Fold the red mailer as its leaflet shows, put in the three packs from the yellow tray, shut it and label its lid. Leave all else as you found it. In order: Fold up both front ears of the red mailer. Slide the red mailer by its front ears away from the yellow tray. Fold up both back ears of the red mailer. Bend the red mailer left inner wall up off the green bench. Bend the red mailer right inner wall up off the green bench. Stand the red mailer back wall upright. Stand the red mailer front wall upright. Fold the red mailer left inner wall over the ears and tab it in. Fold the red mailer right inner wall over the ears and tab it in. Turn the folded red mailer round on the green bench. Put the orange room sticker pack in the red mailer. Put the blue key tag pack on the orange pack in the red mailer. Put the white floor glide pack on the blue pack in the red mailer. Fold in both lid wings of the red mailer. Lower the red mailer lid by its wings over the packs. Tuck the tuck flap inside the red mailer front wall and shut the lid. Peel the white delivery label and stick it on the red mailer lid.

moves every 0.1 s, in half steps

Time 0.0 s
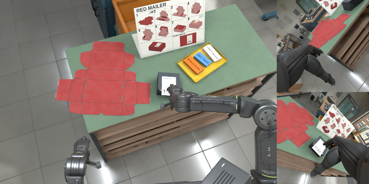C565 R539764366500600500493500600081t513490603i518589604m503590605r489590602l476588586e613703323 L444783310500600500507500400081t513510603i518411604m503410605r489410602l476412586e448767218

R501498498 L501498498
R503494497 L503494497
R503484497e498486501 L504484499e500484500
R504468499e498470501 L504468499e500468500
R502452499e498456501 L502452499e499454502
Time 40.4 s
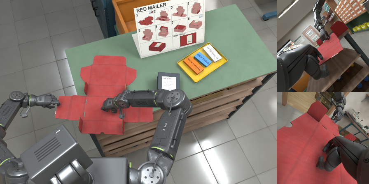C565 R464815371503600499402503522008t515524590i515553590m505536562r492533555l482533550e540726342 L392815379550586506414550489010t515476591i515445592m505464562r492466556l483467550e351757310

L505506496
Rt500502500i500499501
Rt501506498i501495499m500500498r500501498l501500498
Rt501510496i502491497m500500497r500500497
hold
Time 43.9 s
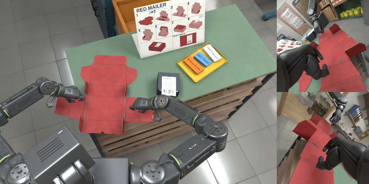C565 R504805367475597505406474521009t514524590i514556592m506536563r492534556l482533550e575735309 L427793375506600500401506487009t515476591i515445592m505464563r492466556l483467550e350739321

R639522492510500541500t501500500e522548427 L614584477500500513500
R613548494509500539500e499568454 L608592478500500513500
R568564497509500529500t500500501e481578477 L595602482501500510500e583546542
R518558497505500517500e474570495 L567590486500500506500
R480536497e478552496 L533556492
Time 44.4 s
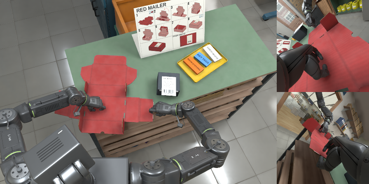C565 R523814367452587510415451519009t515524591i515555592m506536563r492534556l482533550e576748299 L449813371497600499401496487009t515476591i515445592m505464563r492466556l483467550e367748332

R462510499501502496500e489524497 L509522495
R456486500496500480500e502494501
R461472501493500471500
R468460503492500467500t500501499 Lt500501501i499496503
R465448502495502470500
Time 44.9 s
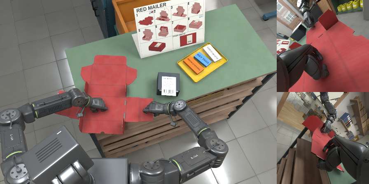C565 R516812367464593507409464520010t514523591i515555592m506536563r492534556l482533550e576747300 L451815371497600500401497487007t514475590i515448590m505464562r492466556l483467550e369749332

R451436502498502478500
R434430503497500484500 Li499494504
R420428503496500487500t501502499
R409434504495500485500 Lt500501502i498493505
R403442504494500481500e473474562
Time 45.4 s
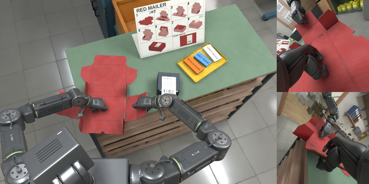C565 R502798367479598505405478521011t514523591i515555592m506536563r492534556l482533550e576740306 L451815371497600500401497487008t514476590i515448590m505464562r492466556l483467550e369749332

R444450500495500485500 Li498492505
R516454497 Li498491505
R584454496501500502500t501503500 L501500498
R625448492503500510500 L512480497i498491505
R610456492501500512500 L522460498t501502501
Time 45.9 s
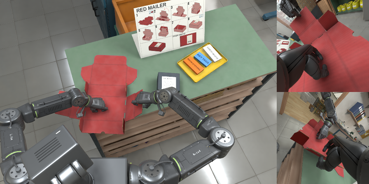C565 R507787367484599504404483522008t515525590i515555592m506536563r492534556l482533550e579733303 L451814371497600499401497487010t514476591i514443593m506464563r492466556l483467550e369748332

R567474495 L526444496t501500499i499494502
Rt500499500 L520448496t500500499i501504498
L510468497i501506496
R498498499500500500500t499499500 Li501506497
R498498499
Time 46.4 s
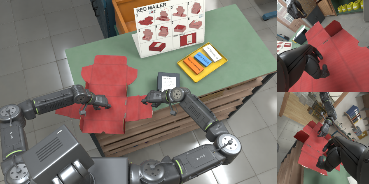C565 R515784367480598504405480521009t515524590i515555592m506536563r492534556l482533550e581731299 L455805371497600499401496487010t514477591i514444592m506464562r492466556l483467550e370745335

hold
hold
hold
hold
L495500497
R497500497 L494500495
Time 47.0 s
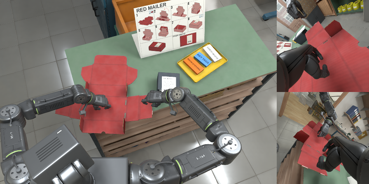C565 R516784367480598504405479522009t514524590i515555592m506536563r492534556l482533550e581731298 L455805371497600499401496487010t514477591i514445592m506464562r492466556l483467550e370745334

hold
L497500497
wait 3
Lt500501502i500498503m500500502
Lt500508509i499489510m499498514r500501508l500501502
Lt500522513i500476513m498482533r499497526l501501517
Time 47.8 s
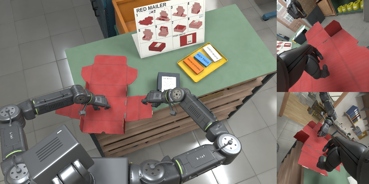C565 R515784367480598504405479521009t514524590i515555592m506536563r492534556l482533550e581731298 L455806370497600499401496487013t514478594i514441596m505464566r492467557l482468551e370745334

Lt499529511i503472509m498462539r496467545l498486536
Lt499526504i504478502m499454528r498451539l494457537
Lt498515499i503492499m500463511r499453520l492447520
Li502497499m500479501r500470502l494458501
Lr500485498l499480493
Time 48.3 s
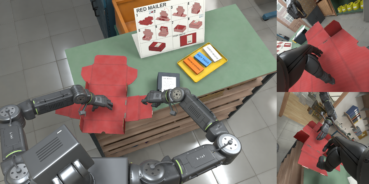C565 R515784367480598504405479521009t514524590i515555592m506536563r492534556l482533550e581731298 L455806370497600499401496487081t513510603i517413605m503414606r490418604l476420590e370745334

Lt500501500l501492496
Rt500499501i500500501 Li500499500
Rt501494506i499507507m499501507r500499502
Rt500483513i500519513m498510527r500498516l501497509
Rt500475513i501526512m498535540r497520541l499506530
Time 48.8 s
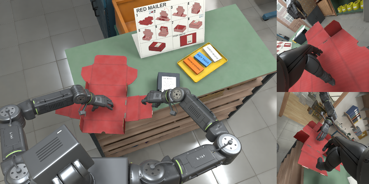C565 R515784367480598504405479521019t515518597i514563600m505537572r492532560l483532552e581731298 L455806370497600499401497487081t513511603i518411604m503411605r489410603l476412586e370745334

Rt499473507i503526504m499546533r497546544l496532540
Rt499481501i504515499m500542516r497557528l492555526
Rt499490499m500525503r500536508l495544509
Rt499495499m500511500r501516498l498525496
Rm500505500r501507499l501508496
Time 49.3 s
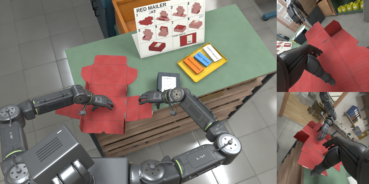C565 R515784367480598504405479521081t513490604i518586605m503588606r489585603l476582589e581731298 L455806370497600499401496487081t513511603i518411604m503411605r489410603l476412586e370745334

Rr500505499l500506497
R488500510498498499500t500505501i500496500m500494500r500495500l500494503 L500494500
R473502527494494495500t500511501i500490500m500488500r500489500l500494503 L502486501
R457504544491490492500t500512501i500491500r500489500l500493503 L506478505500502500500
R449506553489490491500t500513500m500489500r500489500l501492502e452512585 L506476505
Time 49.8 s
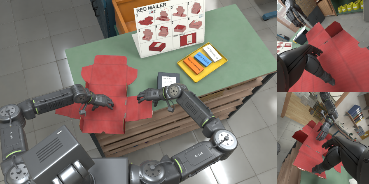C565 R512784371482598501404482519066t513499605i518576606m503580606r490579602l477578591e578733305 L456804371496600499401496487081t513511603i518411604m503411605r489410603l476412586e370744335

R447506555489490491500t499512500i500493499m500488500r500489500l500495501e444510587 L506474507500504500500
R447504553489490491500t499511500i500490500m500488500r500489500l500495500 L506474505
R446504551489490491500t500505500m500495500r500495500l499499499 L506480505500504500500
R446504551491490490500t500504500i500496500m500497500r500497500l499501499 L506494505
R446506551491490490500t501505499i500498499m500498499l499499498 L506508505
